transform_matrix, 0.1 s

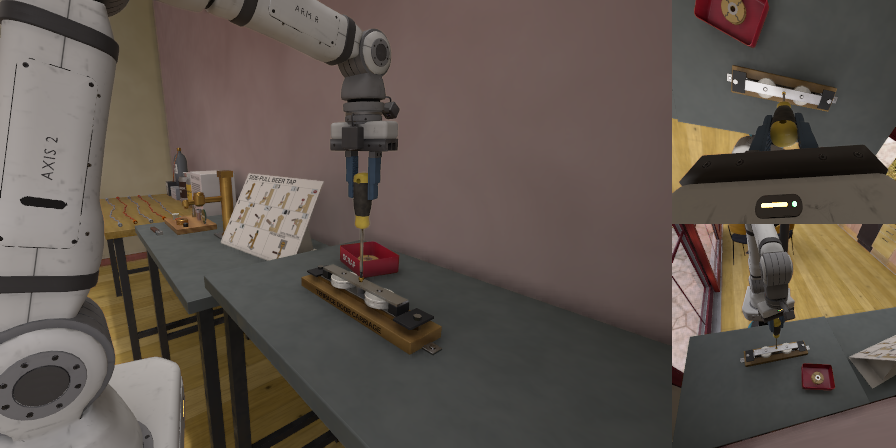R 502 128 1082, 2 1 -100, 51 -86 0, 30. Camera 220 -402 1170, 39 89 -24, 92 -40 0
matrix: 0.859 0.511 0.019 0.502 0.511 -0.859 0.011 0.128 0.022 0.000 -1.000 1.082; gripper: 0.030

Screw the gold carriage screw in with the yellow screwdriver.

matrix: 0.850 0.526 0.012 0.501 0.526 -0.850 0.008 0.128 0.015 0.000 -1.000 1.086; gripper: 0.021
